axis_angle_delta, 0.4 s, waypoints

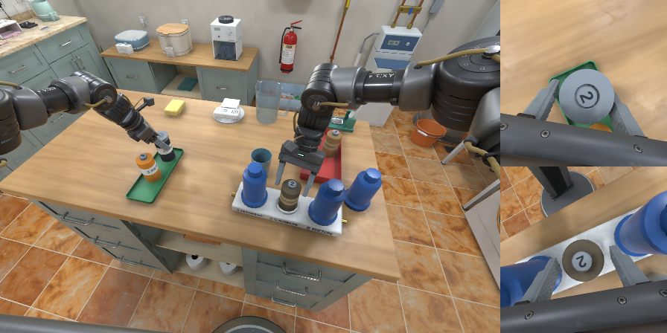R 501 -80 131, -39 16 -90, 38 92 0, 73. L 696 387 87, 30 -30 -90, -71 -71 0, 68. Base. Head 5 49. Camera 128 7 634, 65 6 -75, 9 -100 0

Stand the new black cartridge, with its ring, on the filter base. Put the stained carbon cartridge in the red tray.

right position: 0.0 0.0 -3.7; rotation: -0.93 -0.36 0.06 0.4; gripper: 4.4
left position: 0.0 0.0 -2.5; rotation: 0.90 0.06 0.43 0.6; gripper: 4.4
base: 0.0 0.0 0.1
